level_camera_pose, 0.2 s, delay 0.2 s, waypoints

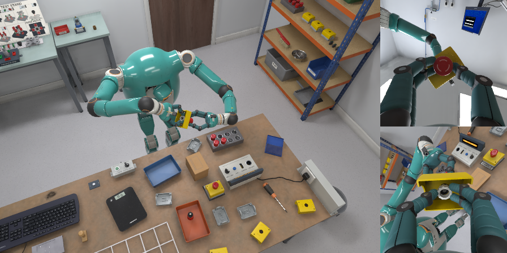R -38 1108 861, 66 71 23, -26 51 -82, 21, tips 0 -19 145, 12 18 146, -12 20 146. L 10 1154 875, -96 -18 -21, 19 11 -98, 26, tips 0 22 145, 12 -22 146, -12 -21 146. Base. Camera 1564, 0 81 59, 100 -1 0
R491777465566571523474551418021t500500500i500500500m500500500 L502788469404482479519511402026t500500500i500500500m500500500 B500500500

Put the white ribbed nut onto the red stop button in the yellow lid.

R492779466566571523474551418006t500512496i500493498m500489496 L502788469404482479519511402012t500485495i500512497m500511496
